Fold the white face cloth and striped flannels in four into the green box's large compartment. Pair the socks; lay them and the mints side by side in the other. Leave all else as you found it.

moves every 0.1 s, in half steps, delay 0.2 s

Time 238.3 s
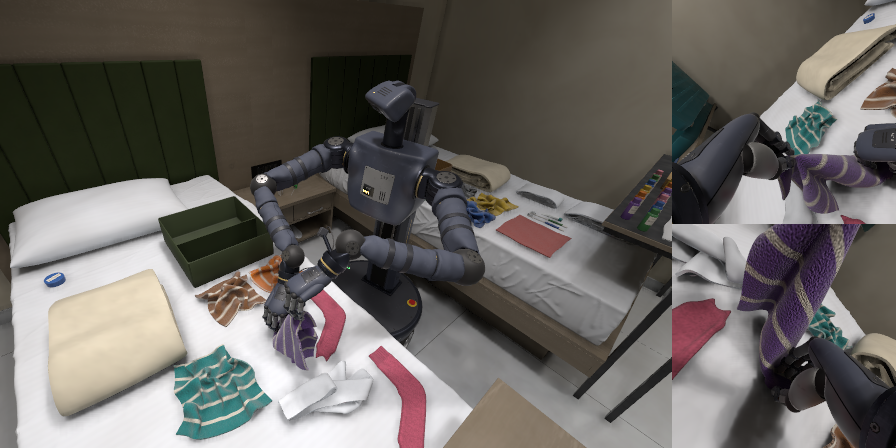C534 R471706416500600500468500405021t515529624i521564625m504565625r487565622l472567610e442632507 L483654388485598491587517546000t514463625i522450626m503452626r488453621l472451609e591626404

hold
hold
hold
Ri500501500
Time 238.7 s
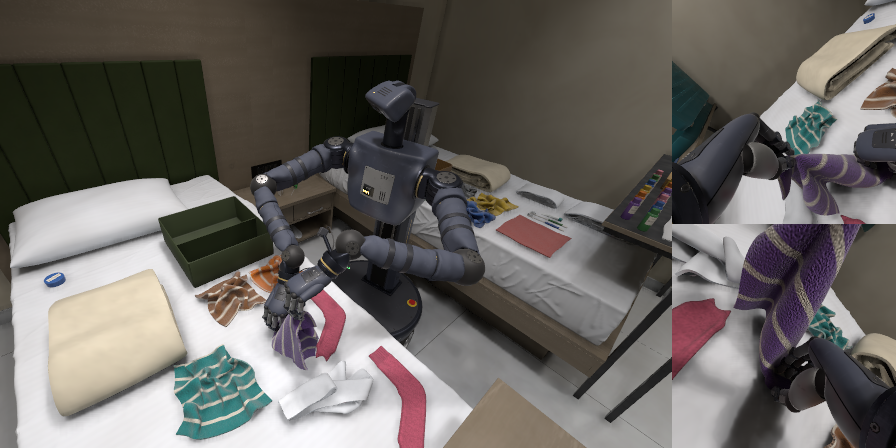C534 R471706416500600500468500405021t515529624i521564625m504565625r487565622l472567610e442633507 L483654388485598491587517546000t514463625i522450626m503452626r488453621l472451609e591626404

hold
hold
hold
R500502500
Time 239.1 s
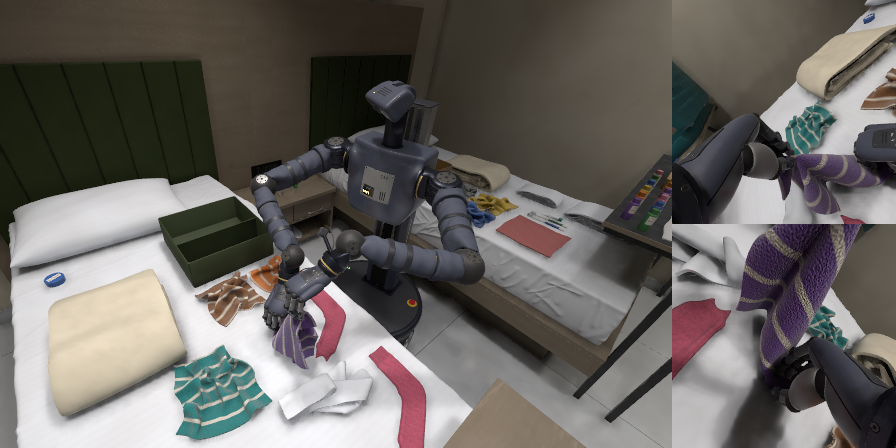C534 R471706416500600500468500405021t515529624i521564625m504565625r487565622l472567610e442633507 L483654388485598491587517546000t514463625i522450626m503452626r488453621l472451609e591626404

hold
hold
Ri500502501m501501500
hold
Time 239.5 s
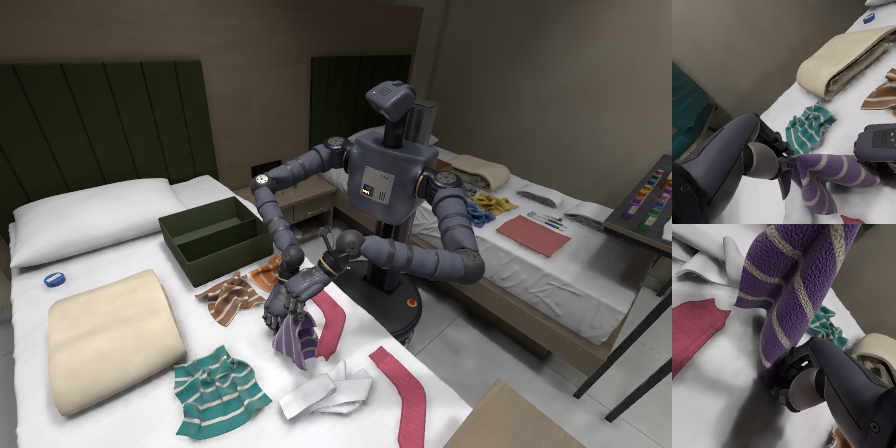C534 R471706416500600500468500405021t515529624i521564625m504565625r487565622l472567610e442633507 L483654388485598491587517546000t514463625i522450626m503452626r488453621l472451609e591626404

hold
hold
hold
Rm499500501
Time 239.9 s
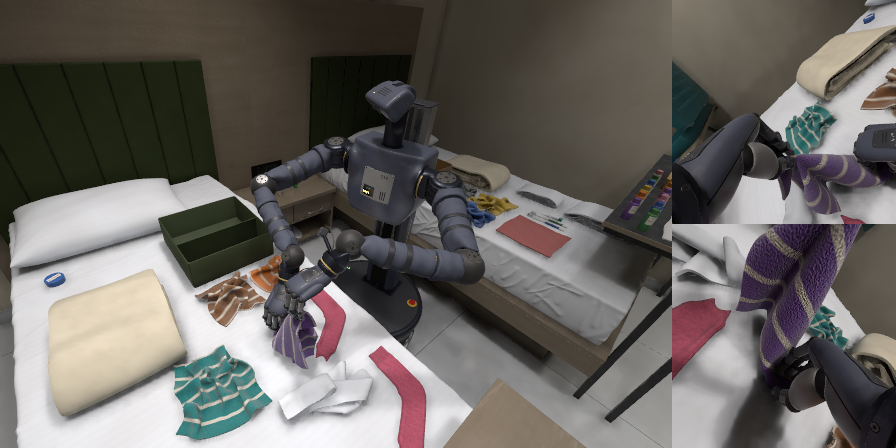C534 R471706416500600500468500405021t515529624i521564625m505565625r487565622l472567610e442633507 L483654388485598491587517546000t514463625i522450626m503452626r488453621l472451609e591626404

hold
hold
R500502500500502500500
hold
